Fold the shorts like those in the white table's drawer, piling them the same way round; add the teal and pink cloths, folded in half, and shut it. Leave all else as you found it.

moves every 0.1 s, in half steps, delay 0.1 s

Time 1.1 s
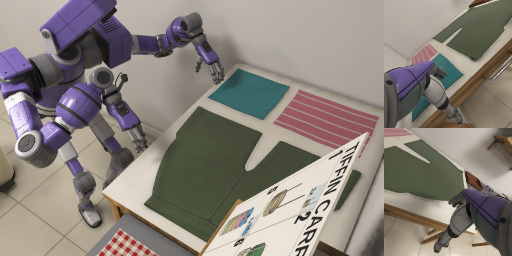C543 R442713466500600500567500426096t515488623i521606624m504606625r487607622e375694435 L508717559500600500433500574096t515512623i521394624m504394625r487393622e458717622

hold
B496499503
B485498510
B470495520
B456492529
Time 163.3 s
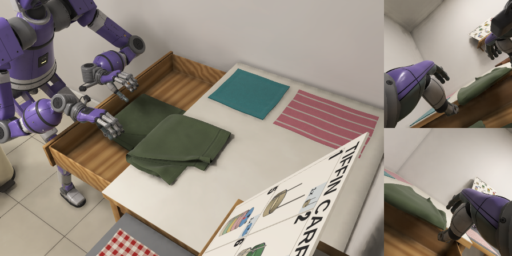C543 R424719476560571462560429462064t515507624i521586626m504586625r487587622e312734503 L430717530571553454456585529068t515495624i522412625m504412625r487411621e425719625

Le541450468
L500500500
hold
hold
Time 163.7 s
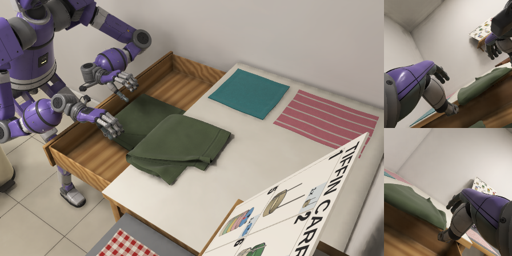C543 R424719476560571462560429462064t515507624i521586626m504586625r487587622e312734503 L430717530571553454456585529068t515495624i522412625m504412625r487411621e433710619

hold
Re494486475
Re488468445
R502498499e485452427
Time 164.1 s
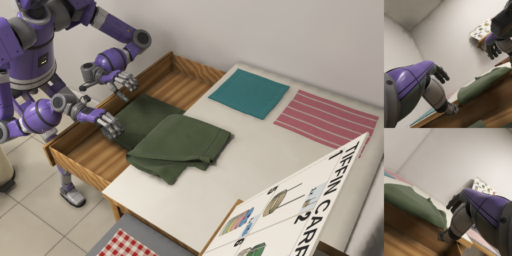C543 R424719477560571462560429462064t515507624i521586626m504586625r487587622e311733501 L430717531571553454455585529068t515495624i522412625m504412625r487411621e433710619

Re490446426
Re492442430
Re494440433
Re499438440
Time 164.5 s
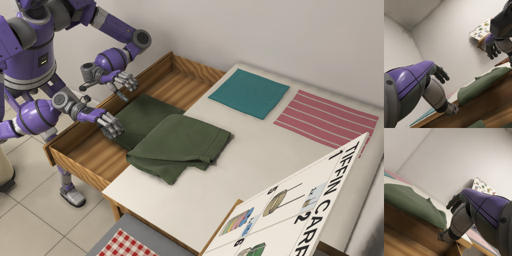C543 R424718476560571462560429462064t515507624i521586626m504586625r487587622e310723487 L430717531571553454455585529068t515495624i522412625m504412625r487411621e433710619

Re504436443
R500500500e505440452
Re505460469
hold
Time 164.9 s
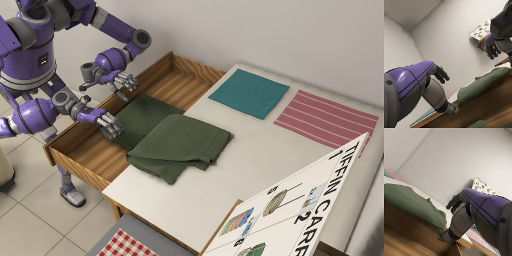C543 R424719476560570462559429462064t515507624i521586626m504586625r487587622e310710476 L430717530571553454455585529068t515495624i522412625m504412625r487411621e433710619

hold
R500500500
hold
R500502500i500501500m500501500r501501500 L505502497
R504508499499498498500 L521510485502500503500
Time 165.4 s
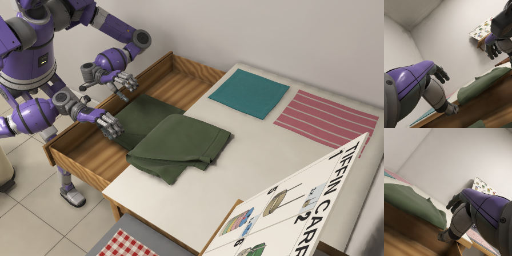C543 R424719476560571462560429462064t515507624i521586626m504586625r487587622e311708474 L430717530571553454455585529068t515495624i522412625m504412625r487411621e433710619

R507514500t500499500i500502500m500502500r500502500 L538516474505498507500e509488491
R509518499499500498500m500501500r500501500 L544520469506498508500e509486489
R510516500498500497500t500498500m500501500r500501500 L544520469504498509500i499499500m500499500r500499500e509488489
R510516500 L543520470504500509500
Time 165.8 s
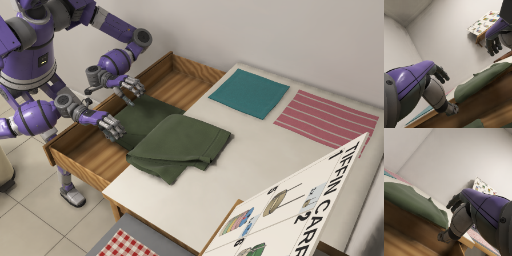C543 R426721476561570462559428463067t515506624i521588626m504588625r488588622e311709475 L438720525569558456451582531068t515495624i522412625m504412625r487411621e434708618

R509516499499500498500i500501500m500501500r500501500 L543518470506500508500t500501500
R509516499499500498500 L544518469506498508500
R510518500498498497500t500499500i500501500m500502500r500502500 L544520469506498508500m500499500r500499500
R510518500 L543520470506498508500e506488484
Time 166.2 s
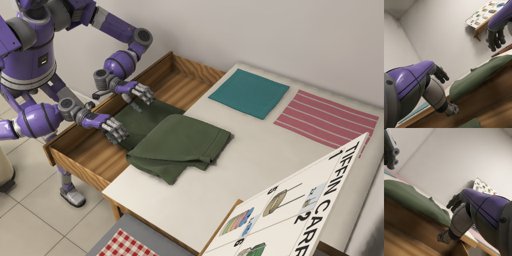C543 R428725476562568461558427464069t515505624i521589626m504589625r488589622e312712477 L447724519566563459446577533069t515495624i521411625m504411625r487410621e435707615

R507516500499500498500 L538516474503500508500e507488485
L523510484
R500504500 L508504497501500502500
hold
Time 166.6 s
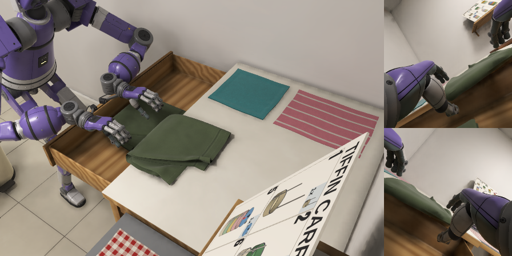C543 R429727476563567461557426465070t514504624i521589626m504590625r488590622e313714478 L453728515563567461443574535070t515496624i521411625m504410625r487410621e436705613

hold
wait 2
L499500498
hold
hold
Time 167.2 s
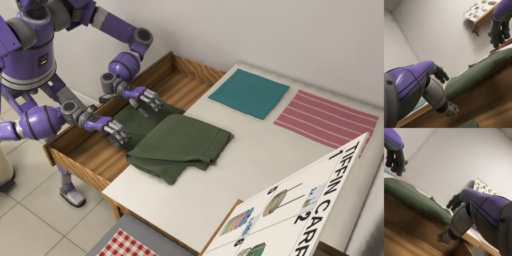C543 R429727476563567461557426465070t514504624i521589626m504590625r488590622e313714478 L453727515563567461443574535070t515496624i521411625m504410625r487410621e436705613

hold
R505502497500500497500t501498500i500502500m500502500r500502500 L505504497499500498500t500503500i500497500m500498500r500498500
R511504492499500496500t501497500i500503500m500503500r500503500 L511508492t500502500i500498500m500499500r500499500
R515506490498500497500t500496500i500504500r500503500 L516510488498500497500t500505500i500495500m500496500r500496500
R515506490t500497500m500502500 L516508488t500501500i500499500m500499500r500499500
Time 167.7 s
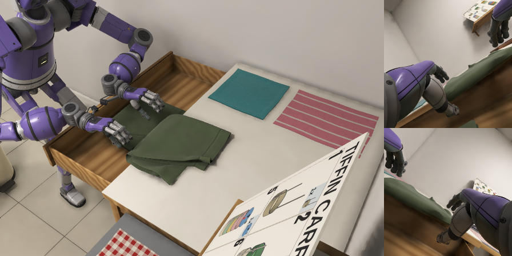C543 R430728475564566461556425465074t515502624i521591626m504592625r488593622e313714479 L454728513564566461444575535073t515497624i521409625m504409625r487409621e435705612

R516504491498500497500t500497500i500503500m500503500r500503500 L516508488498500497500t500505500i500495500m500495500r500495500
R518504490t500497500i500503500r500503500 L519506489498500497500t500501500i500499500m500498500r500498500
R516504488498500497500t500497500i500503500m500503500r500503500 L519506489498500497500t500506500i500494500m500494500r500494500
R518502487498500497500r500502500 L519504489
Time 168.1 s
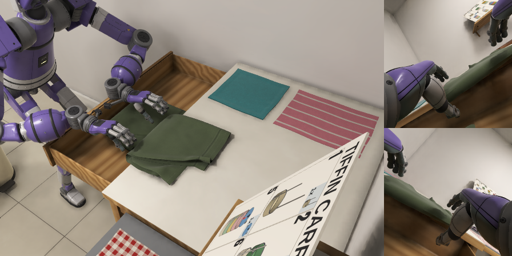C543 R434729473565564460555423466082t515498624i522595626m504595625r488596622e316715480 L458730511565564460445577533081t515501624i521405625m504405625r487404621e435706611

R519502489e516498498 L520502486499500498500e503492490
R521500488 L521500485e504490488
R521500485 L521500485e502492489
R521500485 L522500487e501494492
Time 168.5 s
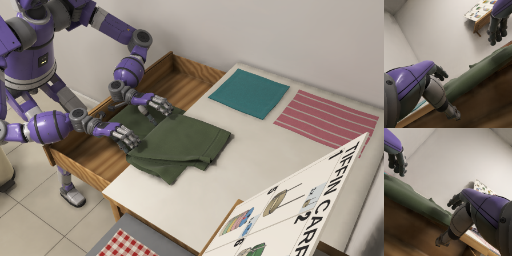C543 R438729470566563459554422467085t515497624i522597626m504596625r488597622e319715480 L462730508566563459446578533090t515506624i521400625m504401625r487400621e435705609

R524498486 L524500486
R524498486 L524500486
R526500484 L524500486
R527500483 L526498484
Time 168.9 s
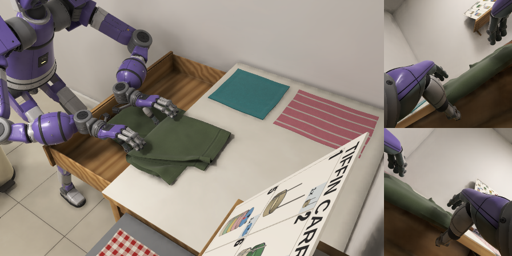C543 R443729467566563459554422467085t515497624i522597626m504596625r488597622e323715480 L467730505566563459446578533090t515506624i521400625m504401625r487400621e435704606

R527500483 L527498483
R526500484 L526500484
R518500490 L515500490
L505500497
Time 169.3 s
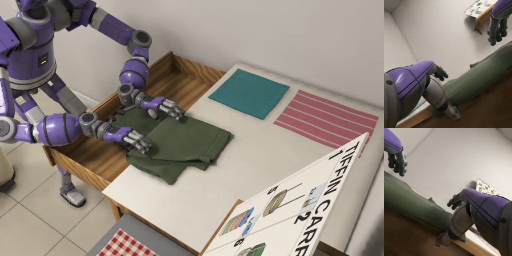C543 R448729464566563459554422467085t515497624i522597626m504596625r488597622e328715481 L472730502566563459446578533090t515506624i521400625m504401625r487400621e435703604

hold
hold
R498498501t500501500i499501500r500496500 L498498501t500496501i500503501m500502501r500506500
Rt500507501i499497500m500498500r500495500 L498496501t501490501i500506501m500503500r500507500
R498496501t500502500i500499500r500499500 L498496501t500495500i500505500m500505500r500504500
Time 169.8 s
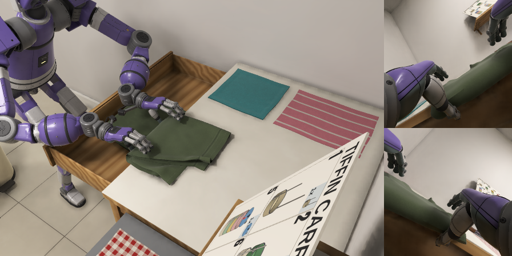C543 R449729464566563459554422467084t515497624i521597626m504596625r488595622e329715481 L472730502566563459446578533087t515504625i521402626m504402625r487404621e435703604

R498496501t500504500i500497500m500495500r500497500 L498496501t500492501i500504501m500502500r500502500
R498496501t500502500i500497500m500495500 L497496502t500501499i500499499m500502500r500502500
R497496502t500504500m500495500r500496500 L497496502t500497499i500503499m500505500r500504500e506492501
Rt500504500i500497500m500496500r500497500 L497496502t500499499i500502499
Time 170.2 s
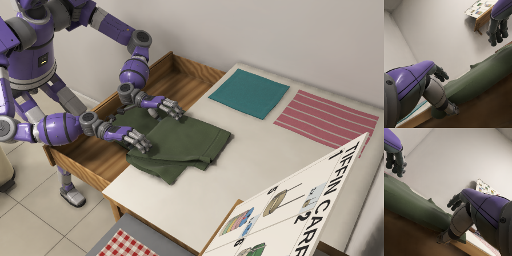C543 R448728464566563459554422467076t515502625i521593626m504592625r488592622e328714481 L472729502566563459446578533076t515497625i521406626m504405625r487407621e435703604

R498498501i500497500m500495500r500496500 L497496500t500495500i500505500m500505500r500505500
R498498501t500503500i500497500r500496500 L498496501t500495500m500501500r500505500
R497496502t500503500i500497500m500496500r500496500 L497496502t500488500i500507500m500503500r500505500
Rt500504500i500497500r500497500 L497496502t500498500i500502500r500502500
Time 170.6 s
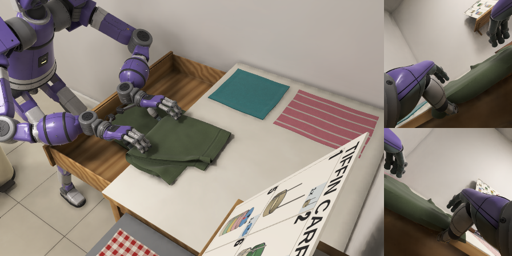C543 R448727464566563459554422467068t515505625i521590626m504586625r488588622e328714481 L471728502566563459446578533068t515494624i521411625m504411625r487413621e436702604

R496498501i500497500m500496500r500496500 L497496502t500497500i500505500m500505500r500504500
R496498501t500504500i500497500 L497496502i500504500m500505500
R497498502i500494500m500495500r500495500 Lt500496500i500505500m500505500r500505500
R497498502t500504500i500496500 L497498502t500496500i500505500m500505500r500504500
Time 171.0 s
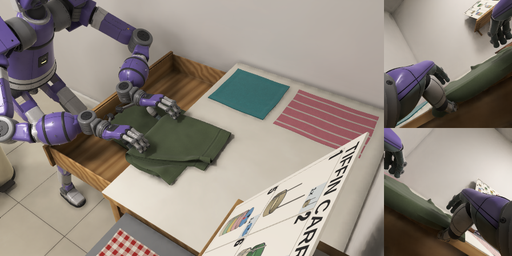C543 R447727464566563459554422467060t515509625i521586626m504582625r488583622e327714480 L471728503566563459446578533058t515489624i521417625m504415625r487417621e436702605

R497498502t500504500i500495500m500495500r500495500 L497498502t500496500i500505500m500505500r500505500
R497498502t500504500i500496500m500496500r500496500 L497496502t500496500i500505500m500505500r500504500
R497498502t500504500i500495500m500495500r500495500 L497496502t500496500i500505500m500505500r500505500
R497498502t500504500i500495500m500496500r500495500 L497496502t500496500i500505500m500505500r500504500
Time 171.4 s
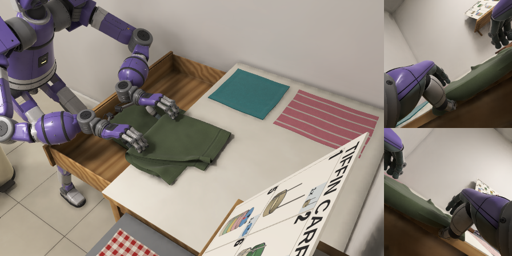C543 R446726465566563459554422467050t515514625i521580626m504577625r488578622e327714480 L470727503566563459446578533048t515485624i521423625m504422625r487423621e436702605

R497498502t500504500i500494500m500495500r500494500 L496498501t500496500i501505500m500505500r500505500
R497498502t500505500i500494500m500496500e497494495 L496498501t500496500i501505500m500505500r500504500
R497498502t500505500i500493500m500495500r500495500 L495498503t500496500i500505500m500505500r500505500
R497498502t500505500i500494500m500496500 Lt500496500i500504500m500505500r500504500
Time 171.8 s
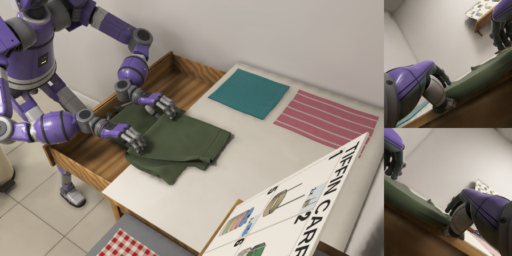C543 R445726466566563459554422467037t515519625i521572626m504571625r488571622e326714480 L469726504566563459446578533036t515480624i521430625m504429625r488429621e436702605

R495500503t500505500i500493500m500495500r500495500 L497500502t500496500i500505500m500505500r500505500
Rt500505500m500496500 L496500501t500495500i500504500m500505500r500504500
R496500501t500506500i500495500m500495500r500495500 L496500501t500495500i500505500m500505500r500505500
R496500501t500506500 L497500502t500495500m500504500
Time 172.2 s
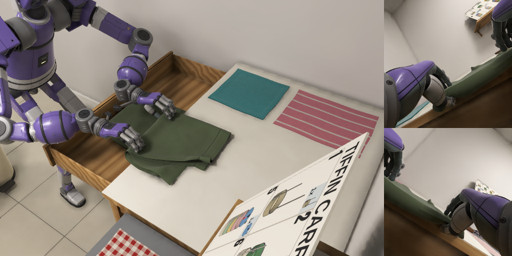C543 R445726466566563459554422467025t515525625i521565626m504565625r488565622e325713479 L468726504566563459446578533026t515476624i521435625m504435625r488435621e436702606

R495500503t500506500i500495500m500495500r500495500 L495500503t500495500i500505500m500505500r500505500
R497500502t500506500 L495500503t500495500
R497500502t500507498i500495498m500498499r500495500 L497500502t500495500i500505500m500505500r500505500
R497500502t501519494i500488496m500494498r500493500 L497500502t500495500
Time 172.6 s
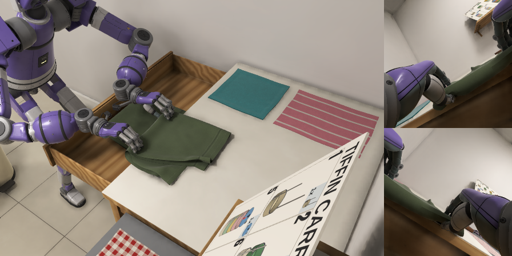C543 R444726467566563459554422467014t515531625i521560626m504560626r488561622e325714479 L468726505566563459446578533016t515471625i521440625m504440625r488439622e436702606

R497500502t503528488i499483493m501491496r500493500 Lt500494500
Rt503527488i499483494m501491497 Lt500494498i500503499m500502499r500503500
Lt501484495i499510497m500505498r500507500
Ri500483493r500498499 Lt503476490i499516494m501508497
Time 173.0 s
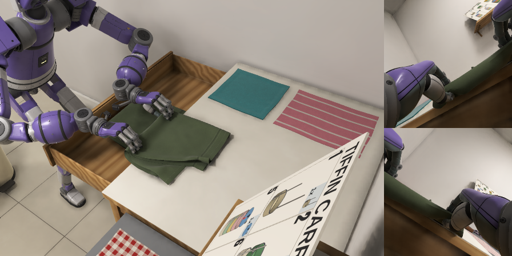C543 R443726467566563459554422467004t516538623i520557625m504558625r488554623e324714479 L467726505566563459446578533007t515465624i521443625m504443625r487444622e436703607

R498502501t503526488i499482492m500491496r500497499 L498500501t503472487i499518492m501510496
Rt503527488i499481492 Lt503472487
Lt503472487
Rm500491496 Li496517493m500509496r500503499
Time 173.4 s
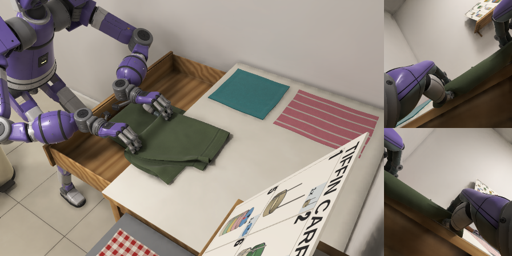C543 R443726467566563459554422467004t516538623i521557626m504557625r487553622e324714479 L467726505566563459446578533004t516463624i524445625m505444625r487448622e436703607

Rt502527487m501490496r500497499 Lt503471487
Li497518492m500510496
Rt502528487i497480492 Li499519492
Li499520491r501503500
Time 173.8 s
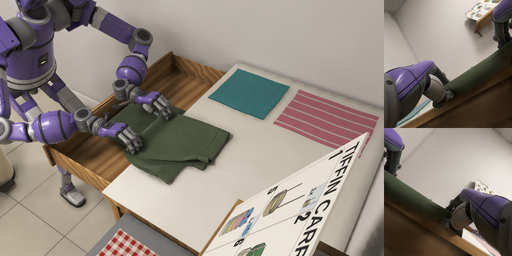C543 R443726467566563459554422467004t517538623i523557626m504557625r487552622e324714479 L467726505566563459446578533003t515463624i521444626m504445625r487449622e436703607

Lt503470486m500510495
Ri499479491m500490496r501497500 Li503520492
hold
Rm500490495
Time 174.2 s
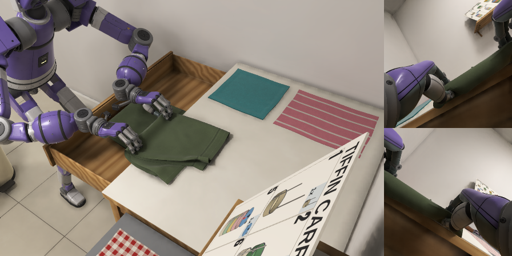C543 R443726467566563459554422467003t518538624i527556626m505556626r487552623e324714479 L467726505566563459446578533003t516463624i521444626m503446625r487450623e436703607

Rt501530486i491484493m500489495r500497499 Lt503470486m502510495
Li500521491r500503499
Ri492483492
Ri496480491
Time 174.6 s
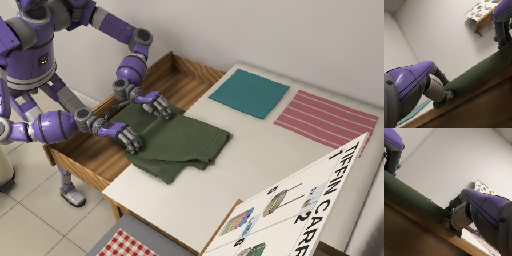C543 R443726467566563459554422467003t516538624i523556626m504556626r487550623e324714480 L467726505566563459446578533003t516463624i518444626m505446625r487450623e436703607

hold
hold
hold
R500486497501500502500 L503488500501500502500
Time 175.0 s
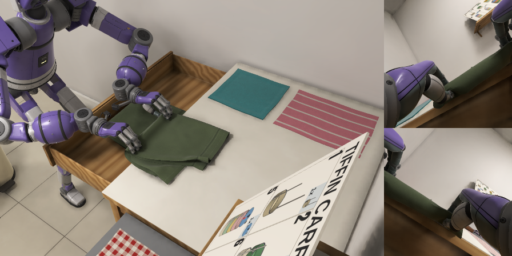C543 R443726467566563459554422467003t514538624i517556626m504556626r487550623e324714480 L467726505566563459446578533003t516463624i517444626m505446625r487451623e436703607

R501474494503500505500 L504476499503500505500
R503464493505502507500 L506466498505500507500i502520491
R504462495505502507500 L506462498505500507500e513474498
R505456494505500507500 L508456497505500507500e515470497
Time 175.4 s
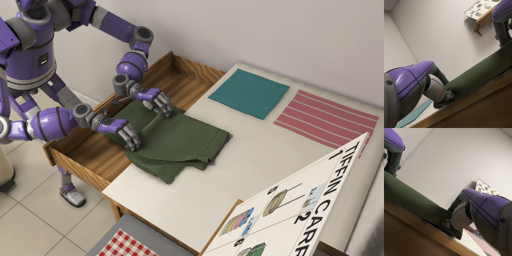C543 R444721467564566461556425465003t514538624i517556626m504556626r487550623e325711478 L468721505564566461444575535003t517463624i521445626m505446625r487451622e437700607

R508452494504500509500 L508452494504500509500e514468495
R511448492505500511500 L510448493505500511500e514466492
R514442492507500510500 L513442494507500510500
R514440492507500510500e525454480 L514440492507500510500
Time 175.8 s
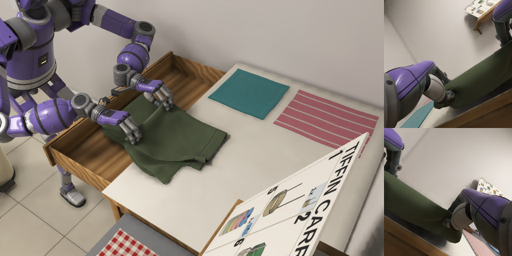C543 R446712465560571463561430463003t514538624i517557626m504556626r487550622e328705474 L469712504559572463439570538003t518464624i524445626m505446625r487451622e440694606

R514434492507500510500t505530486e529448482 L516434491507500510500
R514436492505500511500e528450485 L514436492505500511500
R514434492507500510500 L513436494505500511500
R513436494507500510500 L513436494506500508500
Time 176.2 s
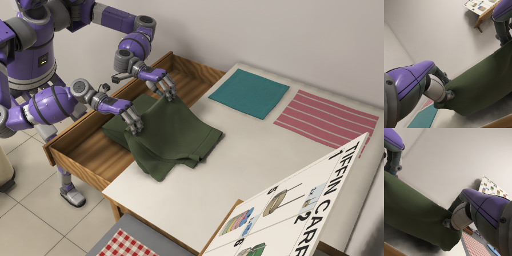C543 R449699464554577467566436460003t514538624i517556626m504555626r487550622e334695470 L472699502554577467434563540003t518464624i524445626m505446625r487451622e443686604

R509434496506500508500 L512434496506500508500
R509434499504500509500 L512434499507500510500e506454488
R510430503504502509500 L511430502504500509500e507448493
R511424505506502508500 L512424504504502509500
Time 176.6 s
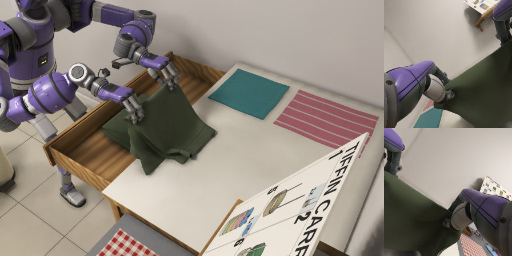C543 R450688463550581470569442457003t514538624i517556626m504555626r487550622e340686469 L474688502549582470431558543003t518464624i524445626m505446625r487451622e444678601

R510426508506502508500 L513426505506502508500
R511428509506502508500e536446506 L513428508506502508500
R512436511506502508500 L515436511505500507500
R515446514505502507500 L518446515503500508500
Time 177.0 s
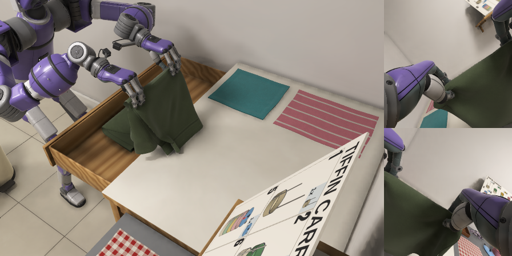C543 R453671465543586473572449454003t514538624i517556626m504555626r487550622e347676470 L477671503543586473427551546003t518464624i524446626m505446625r487451622e445668599

R515464518503500508500 L515462518506502508500
R517480527502502506500 L518478529505502507500
R518488539502502503500 L520488539502502503500
R518494553502504503500 L522494553501502502500
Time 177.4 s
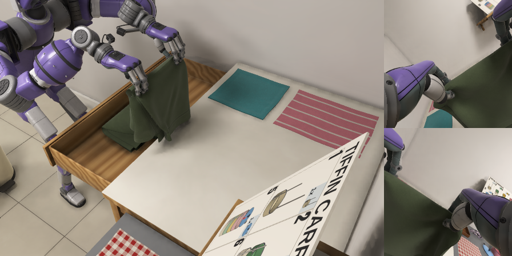C543 R456664470539589475574453452003t514537624i517556626m504555626r487550622e355669473 L480665508539589475425546548003t518464624i524446626m505446625r487451622e445662601

R519494565 L524496562501502502500e509500557
R516496565501504502500 L521498561501504504500e507498561
R511498561502502503500 L516498557
R505502553501502502500 L508500553501502502500
